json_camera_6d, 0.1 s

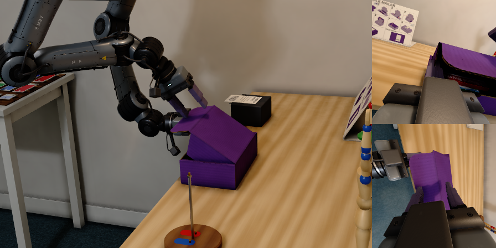R 23 -46 1711, 59 71 38, 79 -41 -47, 58. L 89 1 1812, 95 2 -32, -31 29 -91, 2. Base. Camera 730, -5 -94 -35
{"right": {"position": [0.023, -0.046, 1.711], "rotation": [0.174, -0.578, 0.797, 0.785, -0.407, -0.467], "gripper": 0.058}, "left": {"position": [0.089, 0.001, 1.812], "rotation": [-0.073, -0.956, -0.283, -0.308, 0.292, -0.906], "gripper": 0.002}, "base": [0.000, 0.000, 0.000]}

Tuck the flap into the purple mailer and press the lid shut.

{"right": {"position": [0.031, -0.027, 1.715], "rotation": [0.196, -0.588, 0.785, 0.828, -0.330, -0.454], "gripper": 0.058}, "left": {"position": [0.089, 0.001, 1.811], "rotation": [-0.069, -0.957, -0.283, -0.308, 0.290, -0.906], "gripper": 0.000}, "base": [0.000, 0.000, 0.000]}
